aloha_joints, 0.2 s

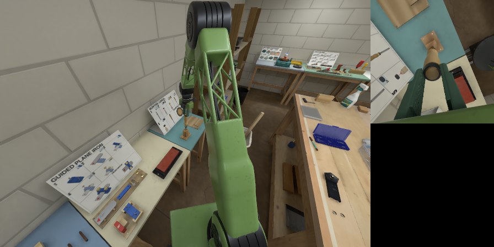R joints -3 38 108 0 33 -123, 820 43 253, 1 0 -100, -81 -58 -1, 29. Torso joints 806. Base. Head -9 42. Camera 22 181 884, 74 -12 -67, -16 -99 0
[-0.055, 0.667, 1.880, 0.004, 0.584, -2.142, 0.28, 0.806, 0.000, 0.000, 0.000, -0.164, 0.729]

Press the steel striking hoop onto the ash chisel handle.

[-0.055, 0.661, 1.879, 0.006, 0.592, -2.145, 0.00, 0.806, 0.000, 0.000, -0.001, -0.164, 0.729]
